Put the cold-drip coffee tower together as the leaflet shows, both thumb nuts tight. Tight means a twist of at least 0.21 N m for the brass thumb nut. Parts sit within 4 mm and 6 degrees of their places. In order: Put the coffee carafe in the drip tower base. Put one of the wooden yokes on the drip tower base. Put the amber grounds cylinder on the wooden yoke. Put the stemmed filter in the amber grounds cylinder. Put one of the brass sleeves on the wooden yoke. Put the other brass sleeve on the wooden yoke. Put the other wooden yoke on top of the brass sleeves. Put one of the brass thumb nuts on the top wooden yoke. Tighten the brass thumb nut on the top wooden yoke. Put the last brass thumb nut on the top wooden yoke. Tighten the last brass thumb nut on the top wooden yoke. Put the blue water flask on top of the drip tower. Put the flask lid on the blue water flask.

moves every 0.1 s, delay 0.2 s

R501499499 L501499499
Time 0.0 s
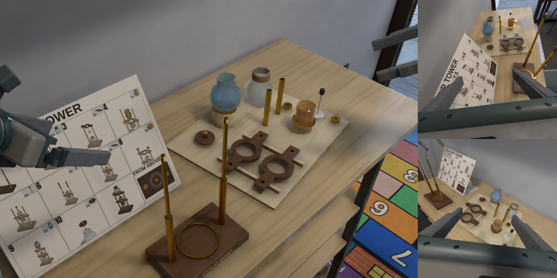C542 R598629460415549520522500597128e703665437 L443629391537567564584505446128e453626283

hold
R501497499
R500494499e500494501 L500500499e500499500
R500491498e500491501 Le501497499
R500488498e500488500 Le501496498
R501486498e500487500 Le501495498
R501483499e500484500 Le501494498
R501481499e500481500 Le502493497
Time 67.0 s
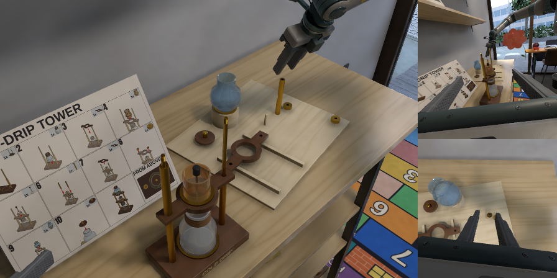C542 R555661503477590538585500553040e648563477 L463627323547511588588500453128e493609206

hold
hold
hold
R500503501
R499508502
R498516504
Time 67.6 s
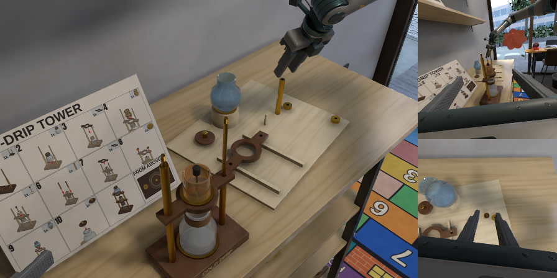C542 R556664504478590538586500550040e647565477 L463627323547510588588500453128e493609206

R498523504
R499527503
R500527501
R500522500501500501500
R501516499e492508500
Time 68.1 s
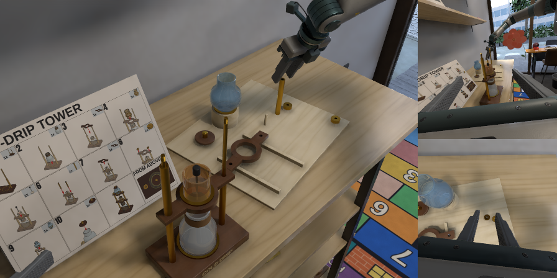C542 R556670505478590538586500550040e644568478 L462627323547511588588500453128e493609206

Re494504500
R501504499
R501501500
hold
hold
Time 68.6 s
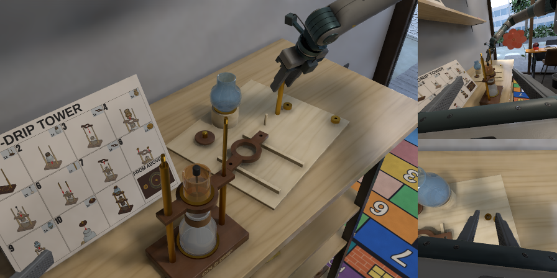C542 R555678506477589539586500550040e642571478 L463627323547510588588500453128e493609206

R501499500500500500460
hold
hold
hold
R501498499
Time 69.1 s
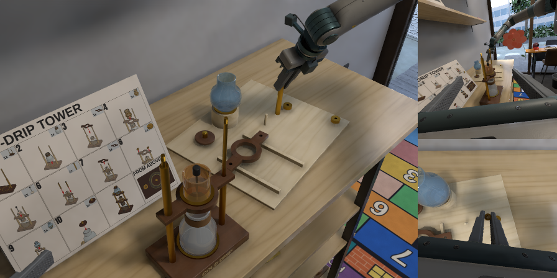C542 R555678506477589539586500550014e642571478 L463627323547510588588500453128e493609206

R501493499
R501485500
R501474500
R501463499e508482500 Le499502502
R500456496e509478500 Le499502502
R497452491500498500500e509478499
R492454478500495500500e505480499
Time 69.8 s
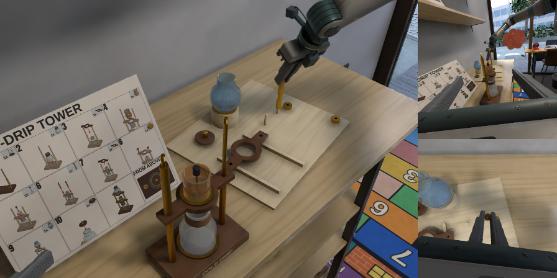C542 R555671506477589539586500550014e645568478 L463627323547510588588500453128e493609206

R485457464500492500500e498481499
R480460452500489500500e492482500 Le499499502
R478462446500488499500e485481500
R477462444499488500500
R477462443499488500500
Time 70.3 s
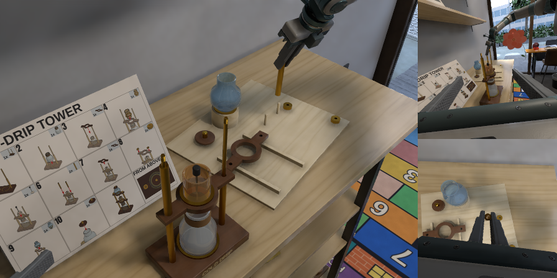C542 R551653496474589537582500557014e647560477 L463627323547510588588500453128e493609206

R477462442499487500500
R477462442500487500500e473479498
R477462443500487500500e471476497
R477462443500487500500e467474495
R477462443500487500500e467474494
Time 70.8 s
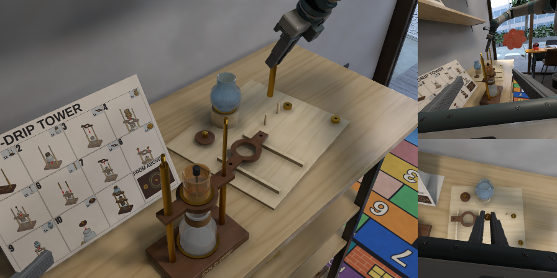C542 R541638473468589532571500570014e639552477 L463627323547510588588500453128e493609206

R477462442500487500500e465475493
R477462442499487500500e463473490
R478462442499488500500e462471488
R478462442499487500500e462471486
R478462442500487500500e461471484
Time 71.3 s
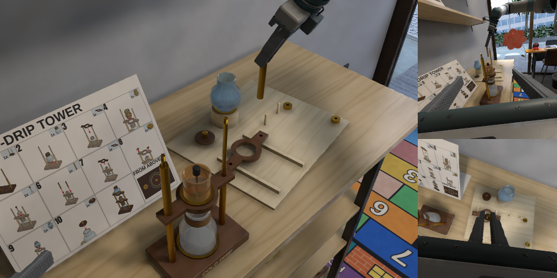C542 R531624452464589527559500581014e626542475 L462627323547510588588500453128e493609206

R478462443500487500500e461471482
R478462442500487500500e462471480
R478462443499487500500e463472478
R478463443499487500500e464473476
R478463444499488501500e465474475
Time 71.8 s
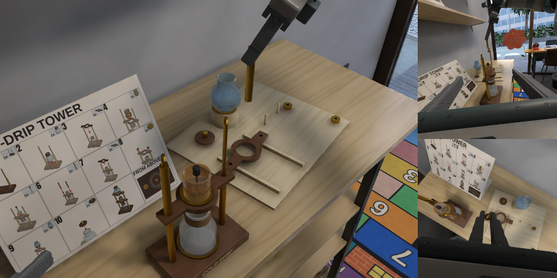C542 R521609429460589520543500590014e610529468 L462627323547510588588500453128e493609206

R480466447500488501500e467476475
R483473455500490501500
R488484464500492500500
R493496477
R497506488499497501500
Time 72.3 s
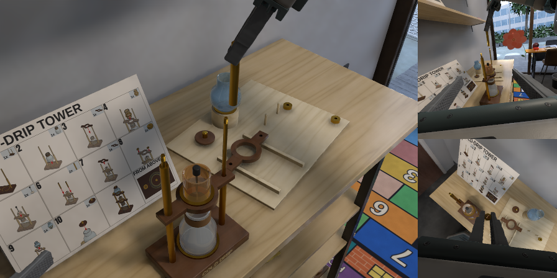C542 R511594404457589512526500597014e596518459 L462627322547510588588500453128e493609206

R499508495
R501506498
hold
R502501499
hold
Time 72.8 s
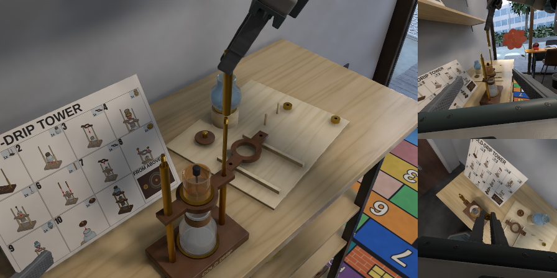C542 R508594399456589509521500598014e592519457 L462627323547510588588500453128e493609206

hold
hold
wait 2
R502502501
R502505501
R501508501
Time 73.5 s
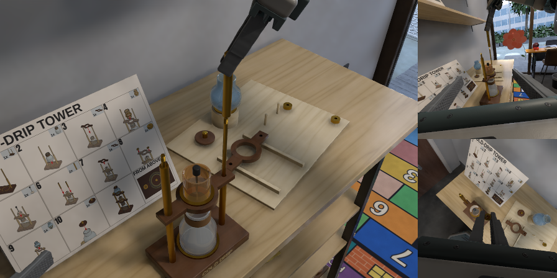C542 R508595398456589509521501598014e591519457 L462627323547510588588500453128e493609206

R501509501
hold
hold
hold
hold
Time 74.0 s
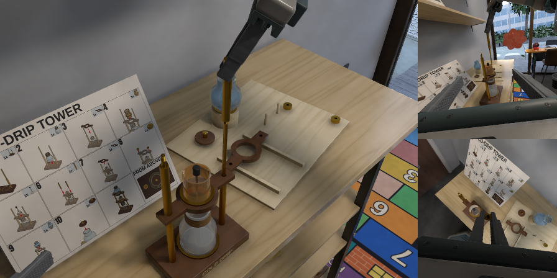C542 R508598399456589509521501598014e590521457 L462627323547510588588500453128e493609206

R502501500
R502503500
R502504500
R502504500
R502503500
R502503500
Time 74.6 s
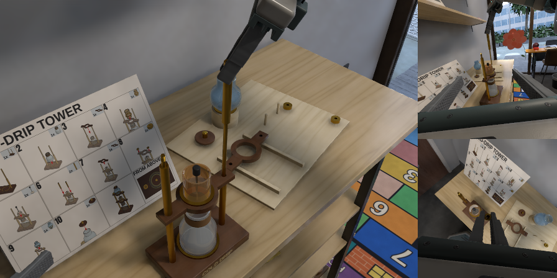C542 R508599399456589509521501598014e590521457 L462627323547510588588500453128e493609206

R502502500
R502502500
hold
hold
hold
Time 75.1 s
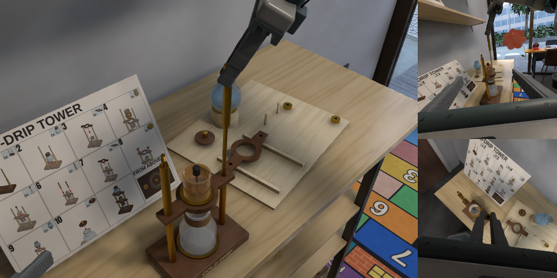C542 R508601398456589509521501598014e590522458 L462627323547510588588500453128e493609206

R502504501e498500498
R502511500
R502523500
R501534500
R501543500
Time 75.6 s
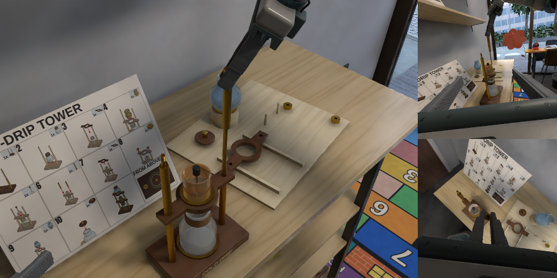C542 R508602399456589509521501598014e589523458 L462627323547510588588500453128e493609206

R502547500e484531503
R502549500
R503548500
R502543500
R502535500e489525500
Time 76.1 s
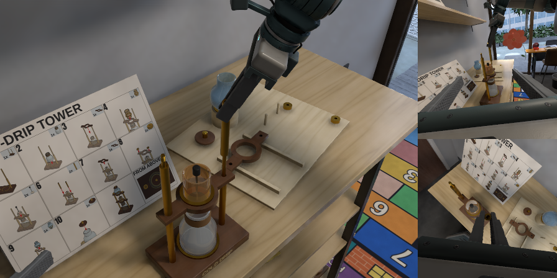C542 R508621399456589509521501598014e584533459 L462627323547510588588500453128e493609206

R502525500e493518501
R502516500
R502509500
R502504500500500500518
hold
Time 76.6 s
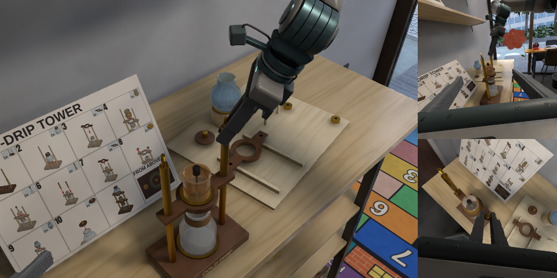C542 R508634399456589509521501598014e580544460 L462627323547510588588500453128e493608206

hold
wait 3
R504493500
R508488499
R514483498501499500500
R520484495501498499500
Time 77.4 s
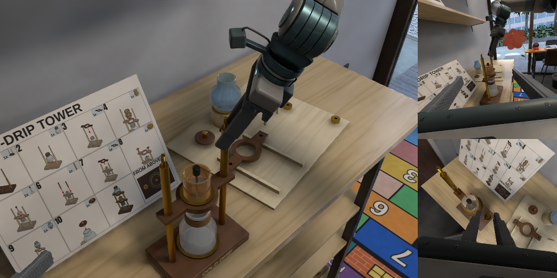C542 R508634398456589509521501598032e580544460 L462627323547510588588500453128e493609206

R527493492501494497500e507489501
R533503491501490495500
R535515497502487495500
R534523505502487495500
R528526513502489495500
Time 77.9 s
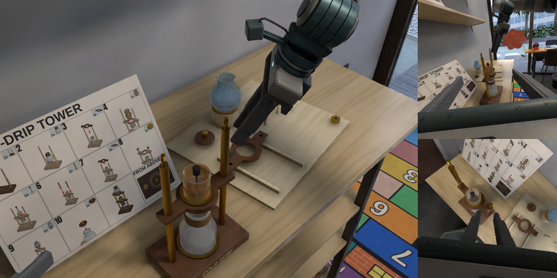C542 R515630397457590508518499598032e583540461 L462627323547510588588500453128e493609206

R520525518501491496500e519512513
R514522520501490495500
R511521521502487494504
R510523525503483493500
R510527531503480492500
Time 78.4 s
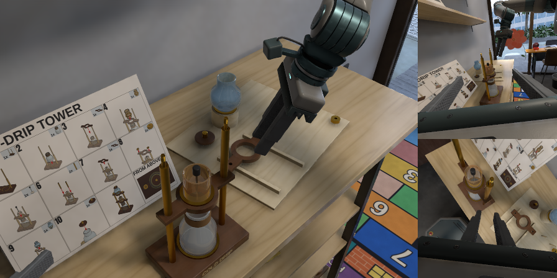C542 R526639400462593504501496600032e590545466 L462627323547510588588500453128e493609206

R510532537503479491500
R510535543503478491500
R509537548503478491500e519518510
R508539552503477491500e518524510
R508541554504477490500e516533510
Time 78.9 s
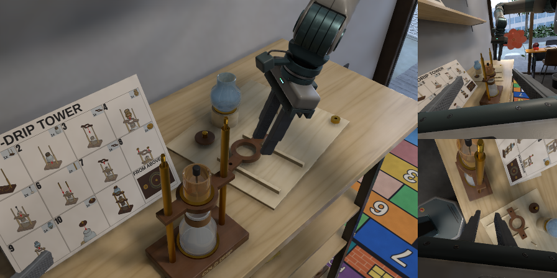C542 R530651413474596499473494596036e598547470 L462627323547510588588500453128e493609206

R508542555504477491500e511531507
R508542556504477491500e504527504
R508542556504477491500e503528503
R507540552504479491500e500533502
R507538545503481492500
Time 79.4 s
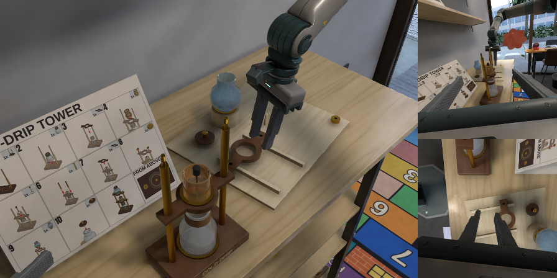C542 R532667433486599497446495584036e604558473 L462627323547510588588500453128e493609206

R506531532503485494500
R505523518502489496500
R503514508502493498500
hold
hold
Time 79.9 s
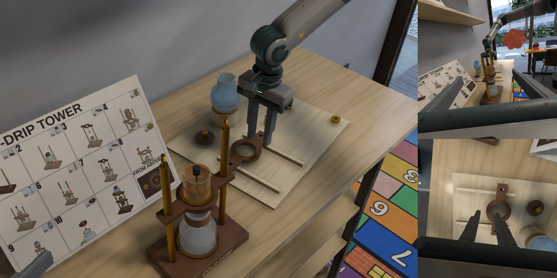C542 R535682451499600499425500566036e604569473 L462627323547510588588500453128e493609206

hold
hold
R501503500
R501508500
R501517500
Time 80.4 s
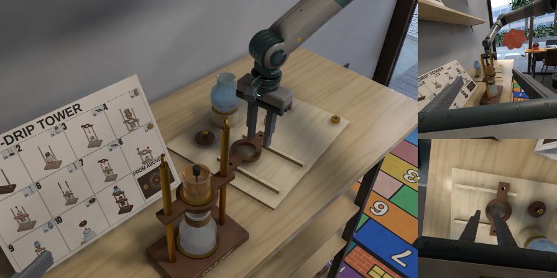C542 R535685453500600500422500563036e603570473 L462627323547510588588500453128e493609206

R501525501
R501528500
R501527500
R501522500
R502516500
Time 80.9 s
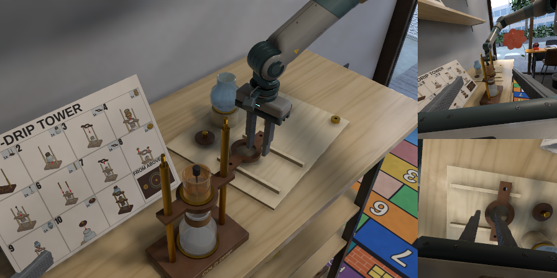C542 R535692453500600500422500563036e601574472 L462627323547510588588500453128e493609206

hold
hold
R501501500
hold
hold
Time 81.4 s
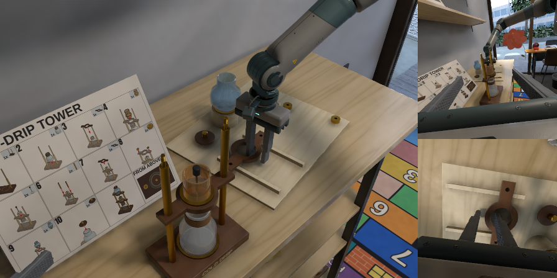C542 R535698453500600500422500563036e600579471 L462627323547510588588500453128e493609206

hold
R501499500500501500464
hold
hold
hold
hold
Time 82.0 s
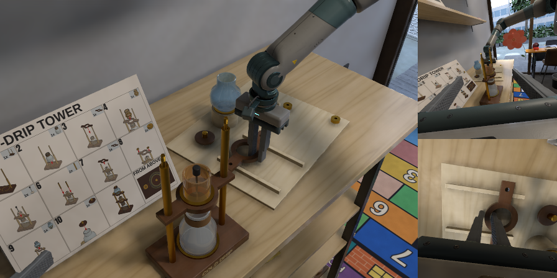C542 R535699453500600500423500563015e600579471 L462627323547510588588500453128e493609206

hold
R501493500
R500485499
R495471494e498480501
R489460487e492475499
R481451478500501500500e485472496
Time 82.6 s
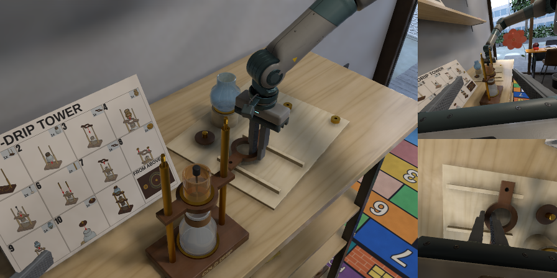C542 R535697453500600500423500564015e600578471 L462627323547510588588500453128e493609206

R474447470500502500500e477470493
R470445467500503499500
R469444465
R469444465499503500500
R469444465
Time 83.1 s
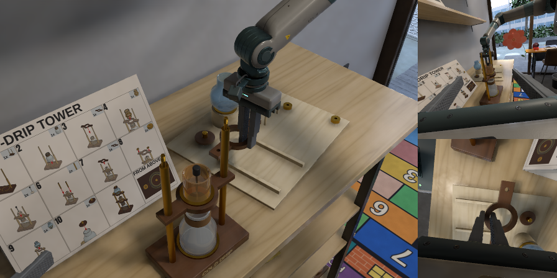C542 R525676443500600500424500565015e594567470 L462627323547510588588500453128e493609206

R469444465500503500500
R469444465e469469479
R469444464500503500500e469468477
R470444464500503500500
R471445462500503500500
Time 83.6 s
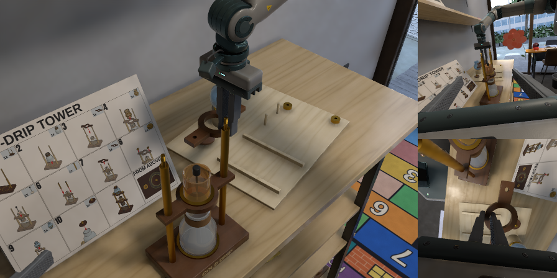C542 R511654429500600500427500568015e583554464 L462627323547510588588500453128e493609206

R473445461500503500500
R476446458500503500500
R479447455500503500500
R486450450500503500500
R493454445e478471468
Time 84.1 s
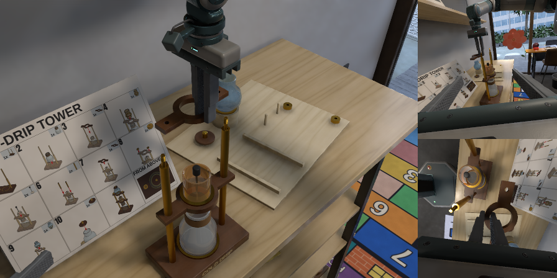C542 R499632413501600500430500571015e572542454 L462627323547510588588500453128e493609206

R504463441500502500500e482472470
R514472440500502500500e485475473
R518483446499502500500e488482478
R518493457499502500500
R513504472
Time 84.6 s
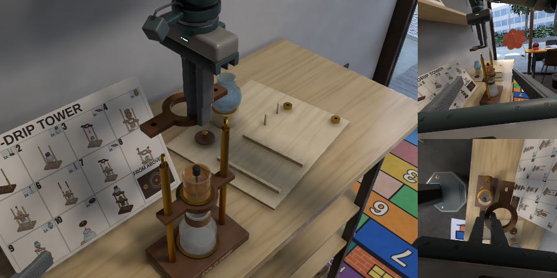C542 R498616390501600501432500574015e564530442 L462627322547510588588500453128e493609206

R508510484
R504510493
hold
R502503499
R502501500
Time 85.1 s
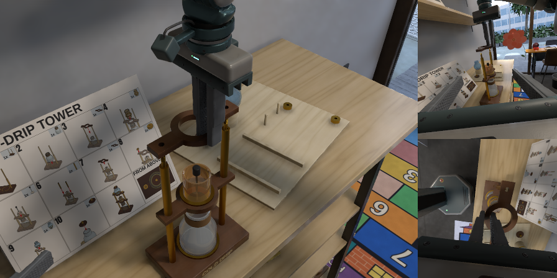C542 R501618380501600500433501574015e560528437 L462627323547510588588500453128e493609206

hold
hold
hold
R502503500
R502506500500500501500
R502509500
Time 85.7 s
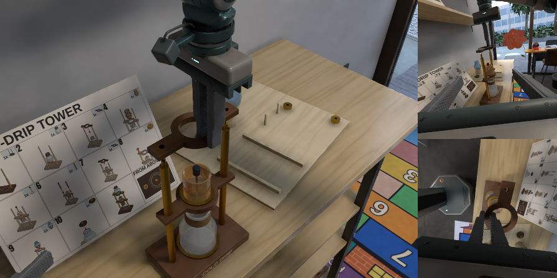C542 R501618380501600500433501574015e560528437 L462627323547510588588500453128e493609206

R502510500
R502509500
R502507500
R502505500
R502504500
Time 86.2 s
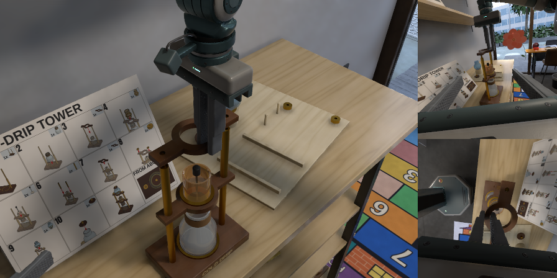C542 R502622380500600500433500575015e560530438 L462627323547510588588500453128e493609206

hold
R502502500
hold
hold
hold
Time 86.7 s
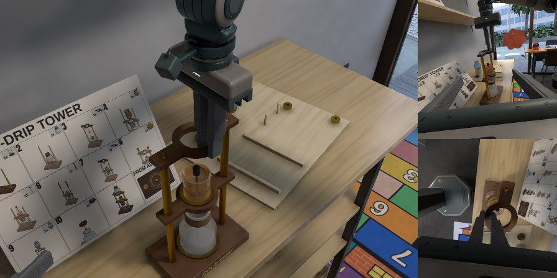C542 R502624380500600500433500574015e559531438 L462627323547510588588500453128e493609206

hold
R501501501
R501503501
R501505501
R502506500
R502504500
R502502500500500500515
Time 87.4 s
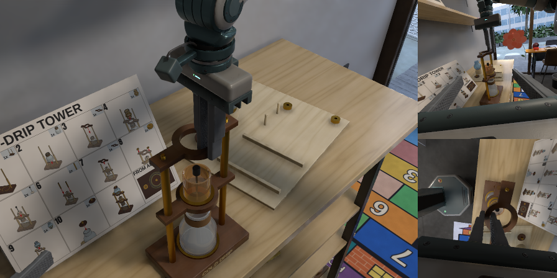C542 R502625380500600500433500574015e559532438 L462627323547510588588500453128e493609206

hold
hold
hold
hold
hold
R502493500
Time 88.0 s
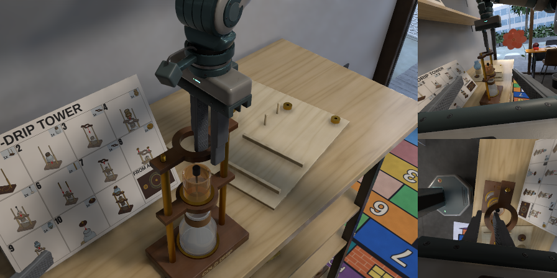C542 R502627380500600500433500574030e559533438 L462627323547510588588500453128e493609206

R502485502
R506474508500499500500
R512467517500498500500
R521466529500496500500
R528471540500494500500e537486529
R535484549500494500500e544492535
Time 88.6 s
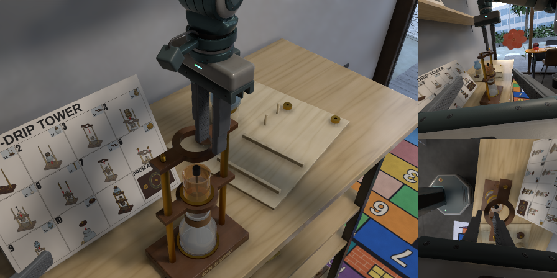C542 R503620382500600500433500574030e562529440 L462627322547510588588500453128e493609206

R540498553500494500500
R544511554500493500500
R545520553500491500518
R545526552500490500500
R544530550500490499500e547523533
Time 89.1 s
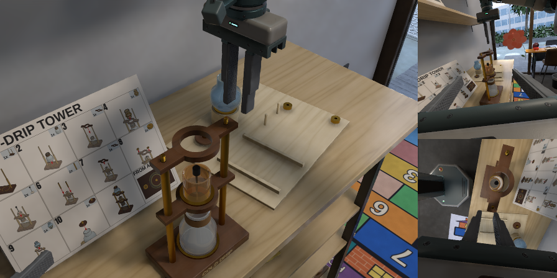C542 R516615401499600500427500568030e580527454 L462627323547510588588500453128e493609206

R543532549501491499500e548522530
R543534548501491499500e548524527
R543535548501491500500e551525525
R543536548500492500500e552526522
R543536548500492500500
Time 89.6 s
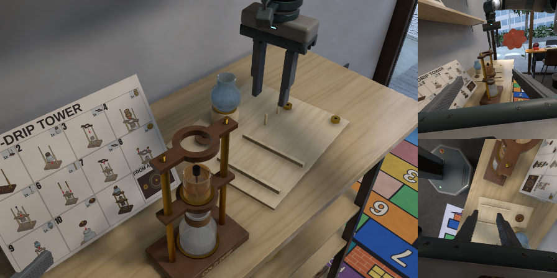C542 R534627421500600500418500557048e601536468 L462627323547510588588500453128e493609206

R544536548500492500500
R544536548500492500500
R543536547501492500500
R543536547501492500500e548523506
R542536547501492500500e548520504
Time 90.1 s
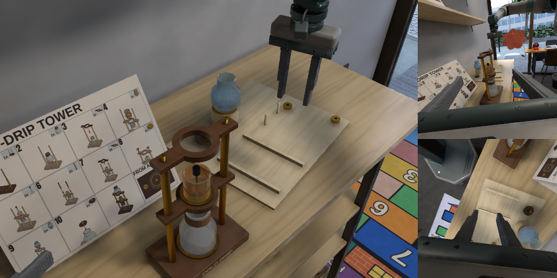C542 R551642441500600499412500547048e624547476 L462627323547510588588500453128e493609206

R543536548500492500500e545519501
R543536548500492500500
R543536548501492500500e545524498
R542536548501492500500e543529496
R543536547501492500500e539525495
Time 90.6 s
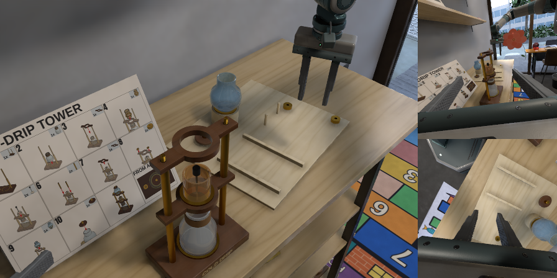C542 R568657460500600499407500536048e645556477 L462627323547510588588500453128e493609206

R543536548501492500500
R543535548501492500500
R542536547501492500500
R539535544500493500500
R535533539500493500500
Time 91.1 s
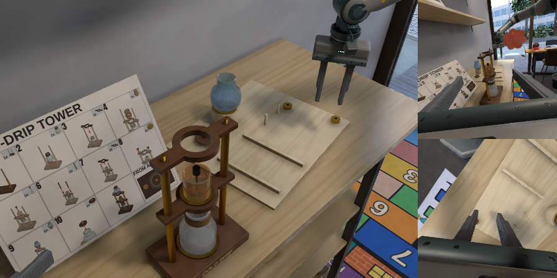C542 R585672479500600500403500525048e661566475 L463626323547511588588500453128e493609206

R525528527501495500500
R515522516501496500500e501512499
R507514507
hold
hold
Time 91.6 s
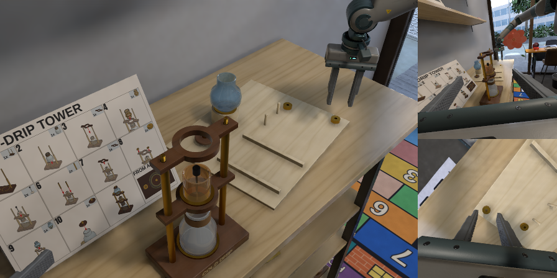C542 R597685494500600499401500517048e666571474 L463627323547511588588500453128e493609206

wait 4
R500499499
hold
hold
R501503499
R501508499
R501517499
